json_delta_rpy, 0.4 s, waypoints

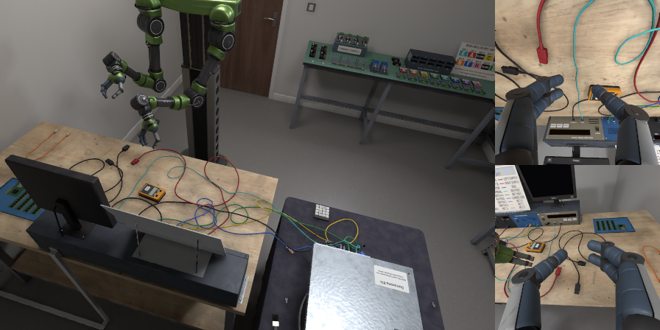R 522 -261 1217, 90 10 -43, 10 -99 0, 30, tips 0 -24 146, 12 23 146, -12 23 147. L 618 -4 1024, 31 -4 -95, 12 99 0, 42, tips 0 30 145, 12 -29 147, -12 -29 147. Base. Camera 1644 765 2107, -70 -14 -70, -28 96 8

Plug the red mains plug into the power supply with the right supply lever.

{"right": {"position": {"x": -0.4, "y": 0.0, "z": 0.2}, "thumb": {"thumb_x": 0.0, "thumb_y": -0.5, "thumb_z": -0.1}, "index": {"index_x": 0.0, "index_y": 0.1, "index_z": 0.0}, "middle": {"middle_x": 0.0, "middle_y": 0.0, "middle_z": 0.4}}, "left": {"position": {"x": -0.3, "y": 0.0, "z": 0.2}, "thumb": {"thumb_x": 0.0, "thumb_y": -0.5, "thumb_z": -0.3}, "index": {"index_x": 0.0, "index_y": 0.2, "index_z": -0.1}, "middle": {"middle_x": 0.0, "middle_y": 0.6, "middle_z": 0.7}}, "base": {"forward": -5.4, "left": -50.8, "turn_left": -0.1}}
